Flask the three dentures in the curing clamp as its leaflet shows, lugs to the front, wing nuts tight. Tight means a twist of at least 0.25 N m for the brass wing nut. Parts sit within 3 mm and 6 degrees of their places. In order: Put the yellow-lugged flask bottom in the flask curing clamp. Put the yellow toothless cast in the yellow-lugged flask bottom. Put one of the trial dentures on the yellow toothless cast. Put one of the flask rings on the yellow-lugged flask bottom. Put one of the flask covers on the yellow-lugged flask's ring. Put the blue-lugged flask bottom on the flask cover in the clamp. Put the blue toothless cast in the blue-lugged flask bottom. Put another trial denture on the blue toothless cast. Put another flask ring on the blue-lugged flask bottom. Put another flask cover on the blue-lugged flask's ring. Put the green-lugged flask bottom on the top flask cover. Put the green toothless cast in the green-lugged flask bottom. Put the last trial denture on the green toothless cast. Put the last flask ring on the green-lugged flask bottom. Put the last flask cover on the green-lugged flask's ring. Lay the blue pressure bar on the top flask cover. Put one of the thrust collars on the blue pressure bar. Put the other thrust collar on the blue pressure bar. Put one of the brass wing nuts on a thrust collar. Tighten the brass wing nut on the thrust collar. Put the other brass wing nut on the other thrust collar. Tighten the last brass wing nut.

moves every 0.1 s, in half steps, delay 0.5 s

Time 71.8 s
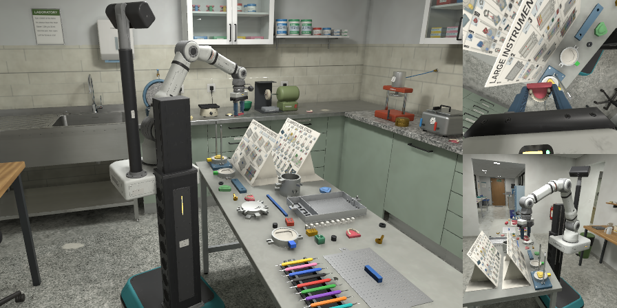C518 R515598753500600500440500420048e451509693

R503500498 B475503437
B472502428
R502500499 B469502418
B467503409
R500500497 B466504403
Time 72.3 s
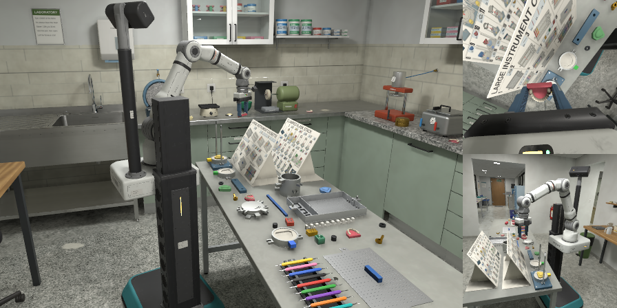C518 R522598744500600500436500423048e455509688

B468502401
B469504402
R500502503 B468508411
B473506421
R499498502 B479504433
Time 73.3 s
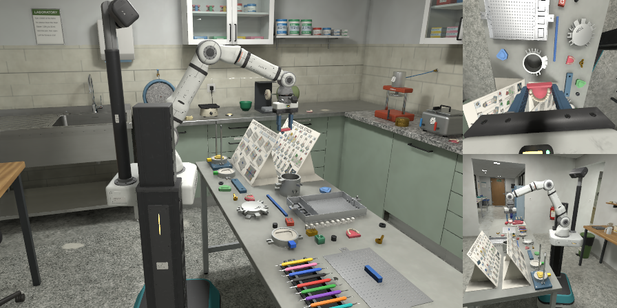C518 R568597648501600501406501465048e483509634

R496496500
hold
hold
hold
hold
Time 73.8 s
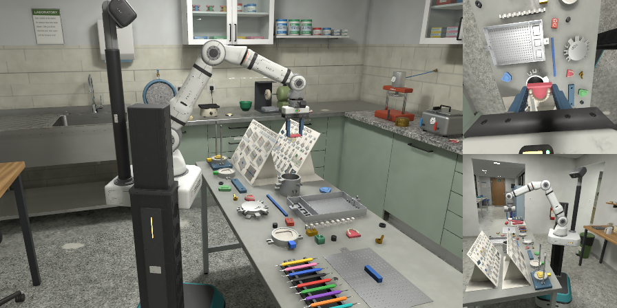C518 R574598629499600500403500475048e486509623

hold
hold
hold
R483506522499492502500 B500500500
R466516547499484504500
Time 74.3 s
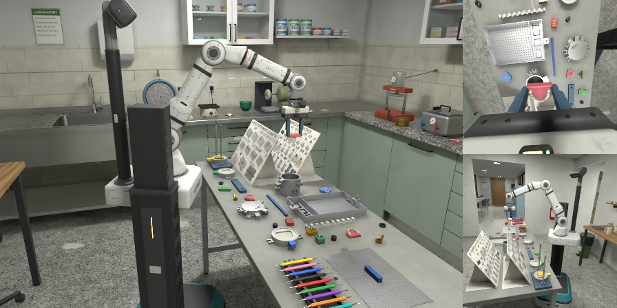C518 R573598630500600500403500475048e486509623

R450524577498476506500
R441528591500470506500
R439528601502466507500
R441530608501466509500
R445532610501466509500
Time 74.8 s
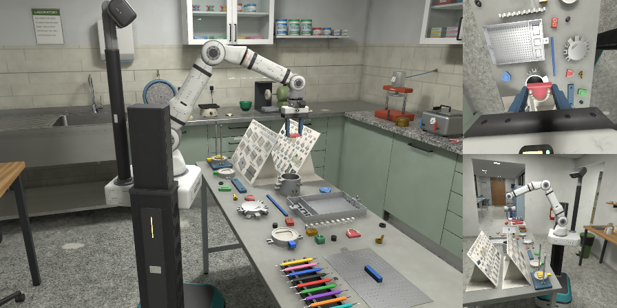C518 R572598631499600500404499473048e485508624

R446532610501466509500
R446532610504466508500
R446534610504466508500
R449534609503466510500
R450534612503466510500
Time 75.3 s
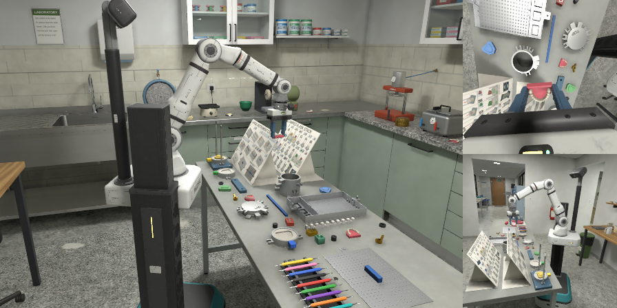C518 R557606655494600498415494448048e480507633

R450536612505468510500
R447538608505468508500
R448538606505466508500
R447540608505466508500
R446542606505468508500
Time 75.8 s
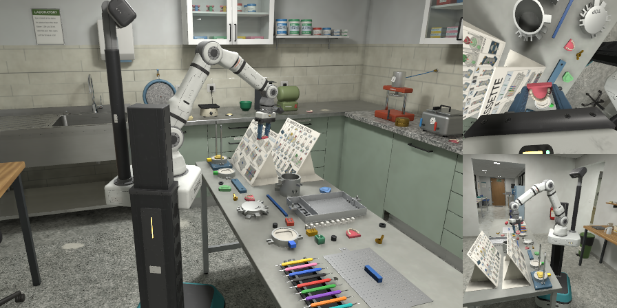C518 R542615684487599496436488424048e481510646

R445544603507468511500
R441546602507466511500
R440548599507466509500
R439552597507468509500
R436554592509468510500
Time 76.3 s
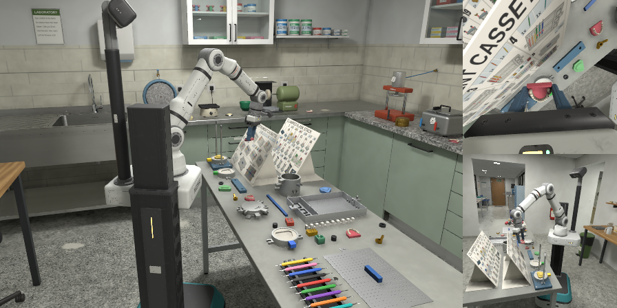C518 R528625713481598494464487408048e482518663

R435558585509468510500
R433558578509470510500
R433558565507472509500
R439556550507476509500
R457542531506484507500
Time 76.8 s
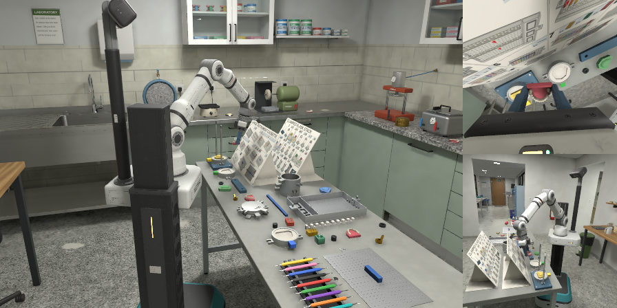C518 R511638740474596492495490401048e481532682

R474526514505490504500
R487514506
R493508502502498501500
hold
hold
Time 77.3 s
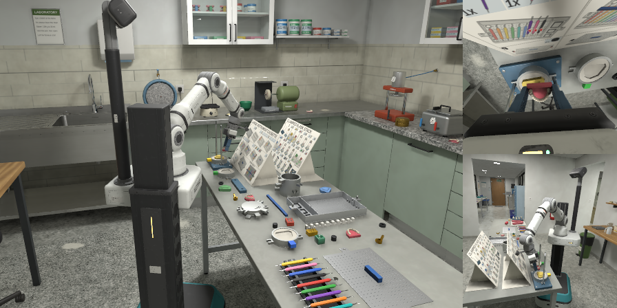C518 R493653759468594490523497403048e476547697

hold
R500500500
hold
hold
hold
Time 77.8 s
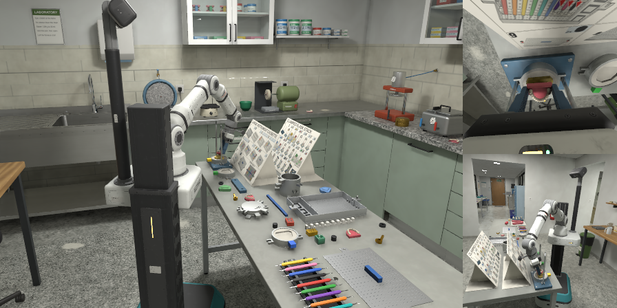C518 R489657761467594491528500404048e475549699

R490506498500496500500
R481514495
R484518496499498497500
R494516498
R500514500
R500510500
R500504500
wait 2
